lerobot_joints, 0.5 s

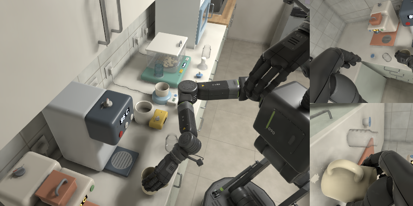R joints 84 30 -86 95 34 -64 10, 621 -103 995, 54 -45 -71, 63 77 -1, 70, tips 17 6 125, 21 91 125, 3 92 125, -13 88 122, -27 88 109. L joints 162 2 -104 39 -60 108 -142, 369 38 1517, 0 0 -100, -100 0 0, 96, tips 15 12 123, 21 -106 124, 4 -106 125, -13 -107 122, -28 -104 102. Torso joints 302. Camera 808 333 1878, -30 -66 -69, -91 41 0
{"right_j1.pos": 84.4, "right_j2.pos": 29.8, "right_j3.pos": -86.0, "right_j4.pos": 95.1, "right_j5.pos": 33.7, "right_j6.pos": -64.4, "right_j7.pos": 10.1, "right_grip.pos": 73, "right_thumb_x.pos": 17.0, "right_thumb_y.pos": 6.3, "right_thumb_z.pos": 124.7, "right_index_x.pos": 20.7, "right_index_y.pos": 91.4, "right_index_z.pos": 125.5, "right_middle_x.pos": 3.3, "right_middle_y.pos": 91.7, "right_middle_z.pos": 125.1, "right_ring_x.pos": -12.8, "right_ring_y.pos": 88.4, "right_ring_z.pos": 121.6, "right_little_x.pos": -27.3, "right_little_y.pos": 87.6, "right_little_z.pos": 109.4, "left_j1.pos": 161.9, "left_j2.pos": 1.9, "left_j3.pos": -103.7, "left_j4.pos": 38.7, "left_j5.pos": -59.6, "left_j6.pos": 108.1, "left_j7.pos": -142.1, "left_grip.pos": 100, "left_thumb_x.pos": 15.0, "left_thumb_y.pos": 12.0, "left_thumb_z.pos": 123.1, "left_index_x.pos": 21.1, "left_index_y.pos": -105.6, "left_index_z.pos": 124.2, "left_middle_x.pos": 4.0, "left_middle_y.pos": -106.2, "left_middle_z.pos": 125.3, "left_ring_x.pos": -12.5, "left_ring_y.pos": -106.9, "left_ring_z.pos": 121.5, "left_little_x.pos": -28.1, "left_little_y.pos": -104.4, "left_little_z.pos": 102.2, "t1.pos": 302.5}

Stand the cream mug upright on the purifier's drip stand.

{"right_j1.pos": 85.3, "right_j2.pos": 30.3, "right_j3.pos": -85.2, "right_j4.pos": 94.9, "right_j5.pos": 34.8, "right_j6.pos": -65.7, "right_j7.pos": 9.8, "right_grip.pos": 58, "right_thumb_x.pos": 17.0, "right_thumb_y.pos": 51.3, "right_thumb_z.pos": 114.7, "right_index_x.pos": 20.1, "right_index_y.pos": 65.1, "right_index_z.pos": 123.6, "right_middle_x.pos": 3.9, "right_middle_y.pos": 77.2, "right_middle_z.pos": 123.3, "right_ring_x.pos": -12.5, "right_ring_y.pos": 82.3, "right_ring_z.pos": 121.6, "right_little_x.pos": -27.3, "right_little_y.pos": 87.5, "right_little_z.pos": 109.4, "left_j1.pos": 161.9, "left_j2.pos": 1.9, "left_j3.pos": -103.7, "left_j4.pos": 38.8, "left_j5.pos": -59.6, "left_j6.pos": 108.1, "left_j7.pos": -142.1, "left_grip.pos": 100, "left_thumb_x.pos": 15.0, "left_thumb_y.pos": 12.0, "left_thumb_z.pos": 123.1, "left_index_x.pos": 21.1, "left_index_y.pos": -105.6, "left_index_z.pos": 124.2, "left_middle_x.pos": 4.0, "left_middle_y.pos": -106.2, "left_middle_z.pos": 125.3, "left_ring_x.pos": -12.5, "left_ring_y.pos": -106.9, "left_ring_z.pos": 121.5, "left_little_x.pos": -28.1, "left_little_y.pos": -104.4, "left_little_z.pos": 102.2, "t1.pos": 302.5}
